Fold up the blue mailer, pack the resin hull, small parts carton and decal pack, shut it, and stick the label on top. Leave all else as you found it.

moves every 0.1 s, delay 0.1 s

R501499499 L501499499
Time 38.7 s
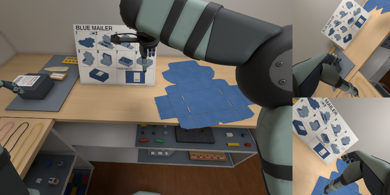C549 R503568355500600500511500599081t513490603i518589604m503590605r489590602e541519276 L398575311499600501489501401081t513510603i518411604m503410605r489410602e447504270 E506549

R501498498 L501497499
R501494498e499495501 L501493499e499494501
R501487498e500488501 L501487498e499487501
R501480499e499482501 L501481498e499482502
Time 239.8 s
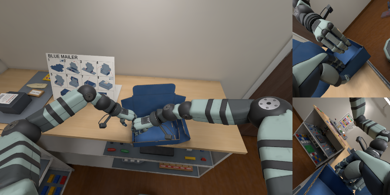C549 R492643320470595498405470494000t511535603i518541605m504541605r489542602e581568295 L481648335501600500400501493023t513478604i518443605m504443605r489443602e407593294 E506549

L499500500i499498501m500499501
L500499500
Lm500500501
Lm500501500
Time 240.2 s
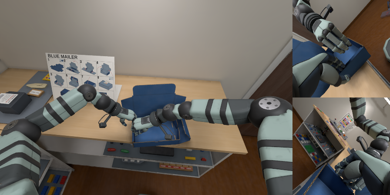C549 R492643320470595498405470494000t511535603i518541605m504541605r489542602e581568294 L481648335500600500400500493024t513478604i517441606m503442606r489443602e407592293 E506549

Li501501500
L500500498i501502499m500501499
L500499499
L501497501i500502499
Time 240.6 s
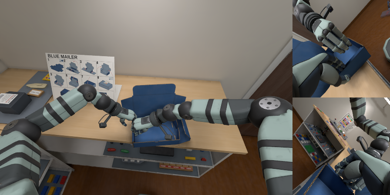C549 R492643320470595498405470494000t511535603i519541605m504541605r489542602e581568294 L481648335500600500400500493023t513478604i518442606m503443606r489443602e407592293 E506549

L501496501
Ri500499500
L501499500
hold
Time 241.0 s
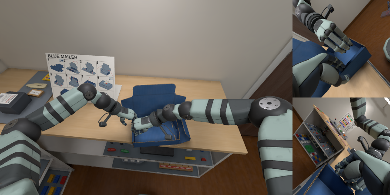C549 R492643320470595498405470494000t511535603i519542605m504541605r489542602e581568294 L481647335500600500400500493023t513478604i518444605m503443605r489443602e407591294 E506549

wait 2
Rt500502500 L501499498
L501498497
Ri499498499 L501498497
L501499498
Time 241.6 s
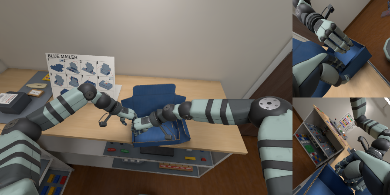C549 R492643320470595498405470494000t512536603i519542606m504542605r489542602e581568294 L481647335500600500400500493023t513478604i518444605m503443605r489443602e407591294 E506549

hold
hold
R511489500m500499500r500501500 Lt499503500i500497500m500497500r500497500
R523480502500501501500t500493501i500505501m500506501r500507501 L501499498t499506500i500493500m500493500r500494500
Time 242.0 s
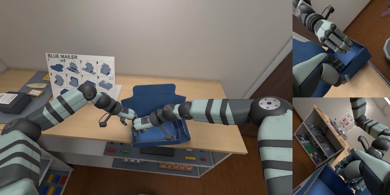C549 R492643320470595498405470494000t512536603i518543605m504542605r489542602e581568294 L481646335500600500400500493023t513478604i518444605m503443605r489443602e407591294 E506549

R536479506500502502500t499481501i501517502m500515501r500518501 L505497497t500509500i500490500m500490500r500491500
R546483508500503503500t500475501i500521501m500523501r500520500 L509495496500499501500t500511500i500489500m500489500r500489500
R551485510500504504500t500480500i499519499m500517499r500519499 L514495496500499503500t500510500i500491500m500491500r500490500
R553486510500504505500i499512499m500512499e534500477 L515498497500498504500i500494500
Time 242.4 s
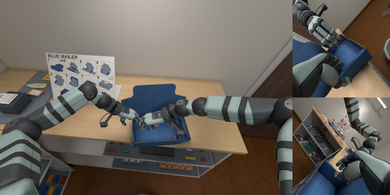C549 R505636322468595499405468497022t511521604i519556607m503555606r489557603e592562289 L483646335500600500400500492040t513487604i518434605m503433605r489434602e408591294 E506549

R553490509500504506500i499506499m500506499e532504476 L512505497500498503500
R554492509500504507500t501499500e530507475 L509512497500499502500
R554494508500503508500e526510476 L504519498
R553497507500503510500 L501523499
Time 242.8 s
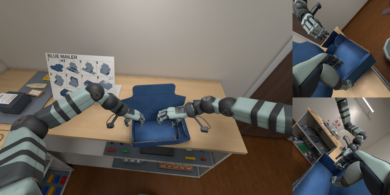C549 R527631327459591501409459503044t511510604i518568606m503567605r489568602e606563278 L487647334495600500401495490052t512493604i518428605m503428605r489427602e411592297 E506549

R552500507500503511500 L499525499
R551502507501503512500 L499525499e505514497
R544506507501502513500 L500521498
R537511508501502514500 L500516498
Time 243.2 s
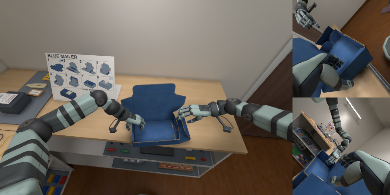C549 R549630330445584504417445506045t512511604i517568606m503568605r489568602e615569269 L488658334495600500401495490053t512493604i518428605m503428605r489427602e413597296 E506549

R530518508501502516500 L499512499
R524523508501501517500 L499510500
R519527507501501517500 L499509499
R514529506502501515500 L499508499
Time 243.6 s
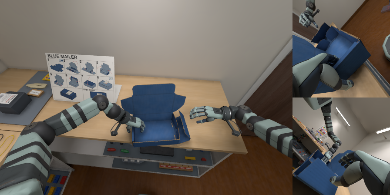C549 R563636334428569507431428507045t512511604i517568606m503568605r489568602e613588268 L488664334495600500401495490053t512493604i518428605m503428605r489427602e413599295 E506549

R505531503501501510500
R497533501500501506500
R492531501 Lm500498501
R491528500 Li500498501m500497501
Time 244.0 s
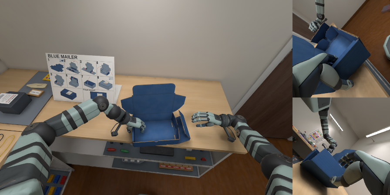C549 R566649336418557509443418506045t512511604i517568606m503568605r489568602e599608272 L488664335496600500401496490051t512493604i518429605m504430605r489427602e414600295 E506549

R493520499
R496508499 Lm499497501
L498506498m499497501
R500499500 Li500498500
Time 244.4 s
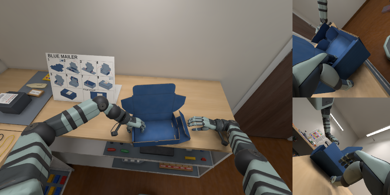C549 R564658336418556509444417506045t512511604i517568606m503568605r489568602e586613278 L488664334497600500401497490052t512493604i518429606m504429605r489427602e414600295 E506549

Lm499497501
R499499499 Li500497500
R495498499 Lm499496501
R487494500e522496489
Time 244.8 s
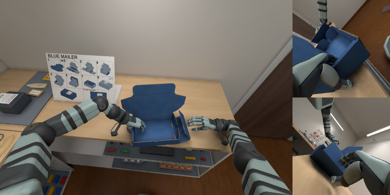C549 R564658336418557509444418506045t512511604i517568606m503568605r489568602e586613278 L488664335497600500401497490052t512493604i518429606m503429605r489427602e414600295 E506549

R481490500e527492487
R479488501500500499500e522490492
R477488502500499497500 Li500497499
R475487502500498495500 Lm500496500
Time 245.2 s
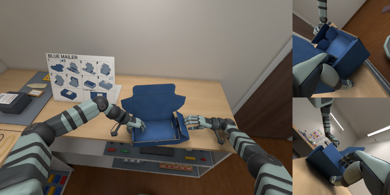C549 R557655337418557509443418506044t512511604i517568606m503568605r489568602e595611274 L488665335497600500401497490052t512493604i518429606m503429605r489427602e413600295 E506549

R474487502500497494500 Li500496499
R474488502499495492500 Lm500495501
R476491501499495490500
R476493500500495489500 Li499498501
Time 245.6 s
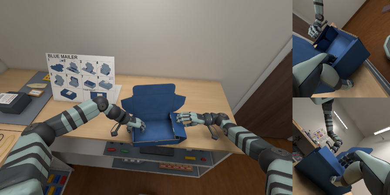C549 R547651338424564504436423504045t512510604i517568606m503568605r489568602e599602276 L488665335497600500401497490053t512493604i518427604m503428604r489427602e414600295 E506549

R481497500500495487500 L499505498
R487500500500496484500t500502501 Lm499495502
R492502500501497481500
R495504499501498480500
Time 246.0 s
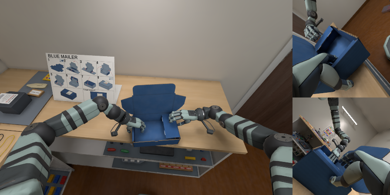C549 R539650338437578499422437500045t513510604i517568606m503568605r489568602e599590282 L488664335497600500401497490053t512494604i518428605m503428605r489427602e414600295 E506549

R495505499500499480500t500502500 Li500498500
R495506499500499481500
R495507499501499481500
R495509499501500480500
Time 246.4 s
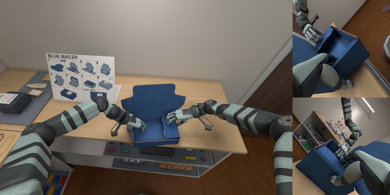C549 R538652337462592499408462497044t512511605i517568606m503568605r489568602e596575287 L488664334497600500401497490053t512494604i517428605m503428605r489427602e414600295 E506549

R495510499501500480500
R495510500500500481500
R497508500500500484500t500502499e482489508
Re490495504
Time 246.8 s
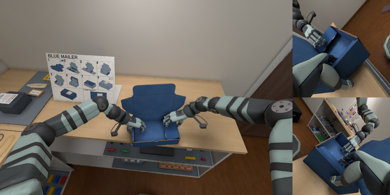C549 R537656337490599499401490497045t512510605i517568606m503568605r489568602e588565292 L488664335497600500401497490053t512494604i517428605m503428605r489427602e414600295 E506549

R500501499
R500501499500500500500 Lm500495502
R500500500t501502500
R500501500t500501500i500497499r500497500 Li500499500
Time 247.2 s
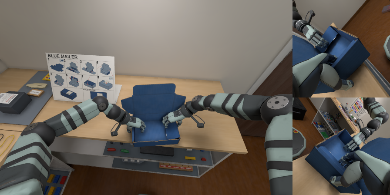C549 R537657337497600500400497497045t512511604i517568606m503568605r489568602e586563293 L488664334497600500401497490053t512494604i518428605m503428605r489427602e414600295 E506549

R501504500i500495499r500495500
R502507499i500498500
R503508499t501513499i500495500m500497500r500496500
R503507500t502526495i500490499m500493499
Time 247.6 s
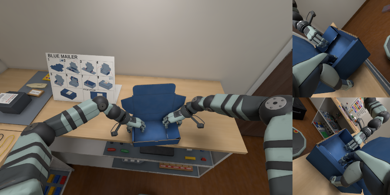C549 R538659337497600499400497497043t512511604i517565605m503568605r489564602e585564293 L488664335497600501401497490053t512494604i518427605m504428605r489427602e414600295 E506549

R503506500t503534490i500483496m500490498
R502504499 Li500501500
R500503499t502528489i500485495m500490498r500498500
R498501499i499488497m500492499r500494500 Lm499492501
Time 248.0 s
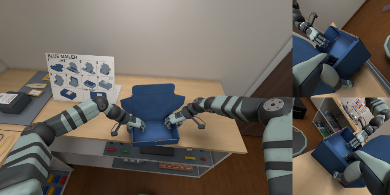C549 R540661338498600500400498498016t513527602i518553603m503559604r489562602e585566293 L488664335497600501401497490052t512494604i518427605m504430605r489427602e413600295 E506549

R497499498t502521492m500493499r500492500 Lm499491501
R497497499t502521491i499490497m500495499r500492500
R498496499t503522491i500488496m500495499r500493500 Lm499490501
R498496499t503522490i500487495m500495499r500495500 Lt501500501
